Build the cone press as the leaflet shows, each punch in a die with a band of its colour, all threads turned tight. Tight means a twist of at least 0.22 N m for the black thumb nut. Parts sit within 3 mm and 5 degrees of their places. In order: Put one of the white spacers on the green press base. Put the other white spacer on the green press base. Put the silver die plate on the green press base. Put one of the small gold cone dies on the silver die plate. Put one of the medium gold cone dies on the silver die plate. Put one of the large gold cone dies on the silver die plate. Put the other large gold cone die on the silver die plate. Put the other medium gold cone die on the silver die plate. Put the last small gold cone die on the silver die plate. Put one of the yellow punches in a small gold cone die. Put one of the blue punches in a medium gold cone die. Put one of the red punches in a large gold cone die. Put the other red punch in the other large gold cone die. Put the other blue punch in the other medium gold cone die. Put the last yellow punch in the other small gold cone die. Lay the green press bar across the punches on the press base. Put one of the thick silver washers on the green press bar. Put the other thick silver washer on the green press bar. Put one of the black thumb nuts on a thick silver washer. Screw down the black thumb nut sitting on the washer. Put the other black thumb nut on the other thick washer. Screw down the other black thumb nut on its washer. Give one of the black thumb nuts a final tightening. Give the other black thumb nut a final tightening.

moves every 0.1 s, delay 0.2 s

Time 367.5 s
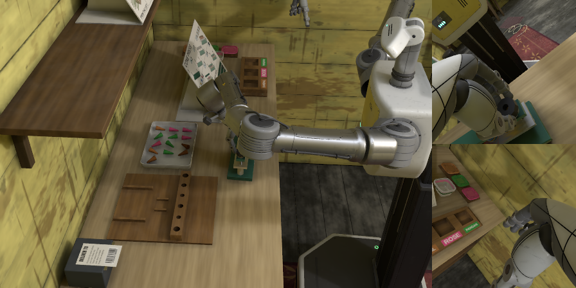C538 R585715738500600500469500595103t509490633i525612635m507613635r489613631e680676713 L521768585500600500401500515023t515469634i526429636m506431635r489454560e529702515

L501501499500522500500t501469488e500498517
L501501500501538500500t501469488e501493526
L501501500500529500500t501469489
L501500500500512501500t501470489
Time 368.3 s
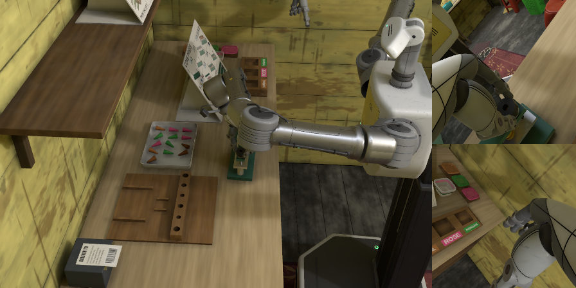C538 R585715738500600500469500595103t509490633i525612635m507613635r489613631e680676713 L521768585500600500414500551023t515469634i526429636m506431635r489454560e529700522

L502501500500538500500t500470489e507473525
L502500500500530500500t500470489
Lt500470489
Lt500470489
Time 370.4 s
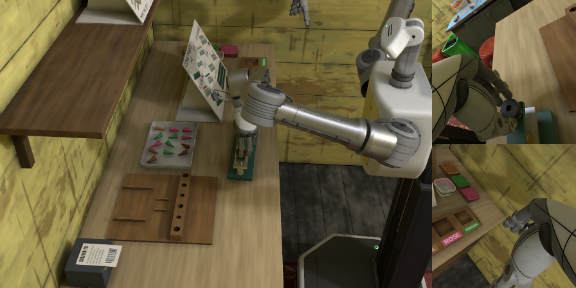C538 R585715738500600500469500595103t509490633i525612635m507613635r489613631e680676713 L521763585500600500474500597029t515472634i526426636m505428635r489454560e533686531

L501454498t498510500i500490499m501489500r500501507e516461503
L501456499t498510500i500490500m501489500r500501506e516464503
L501466499t499508500i500492500m500491500r500501505e512476502
L501477499t499505500m500495500r500501504
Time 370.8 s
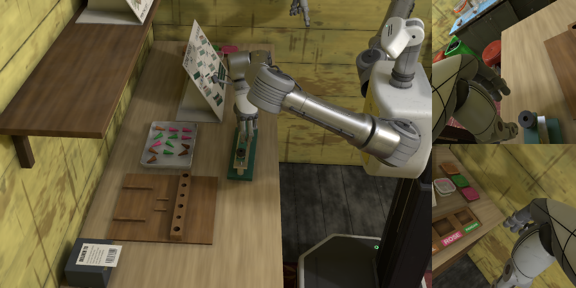C538 R585715738500600500469500595103t509490633i525612635m507613635r489613631e680676713 L521747585499600500474500597048t513481634i525416635m506417635r489455566e537675531

L500490499
L500497499
hold
hold
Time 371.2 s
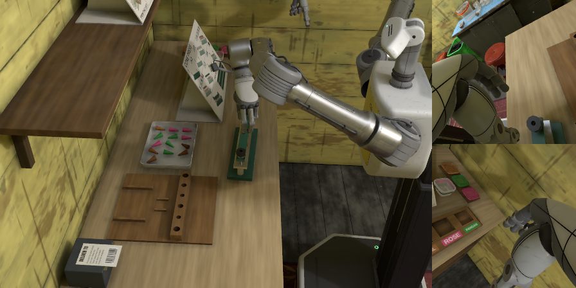C538 R585715738500600500469500595103t509490633i525612635m507613635r489613631e680676713 L521738585500600500474500597061t512488634i525410636m506411635r489456571e540668531

hold
hold
hold
hold
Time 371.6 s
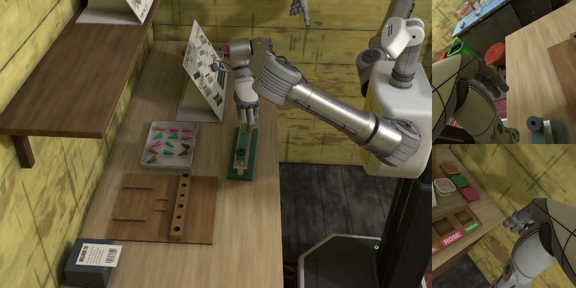C538 R585715738500600500469500595103t509490633i525612635m507613635r489613631e680676713 L521738585500600500474500597061t512488634i525410636m506411635r489456571e540668531

hold
hold
hold
hold
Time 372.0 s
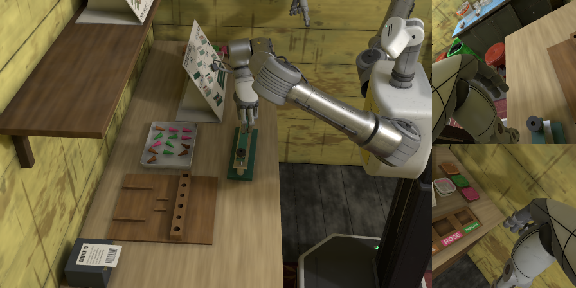C538 R585715738500600500469500595103t509490633i525612635m507613635r489613631e680676713 L521739585500600500474500597061t512488634i525410636m506411635r489456571e540668531

done
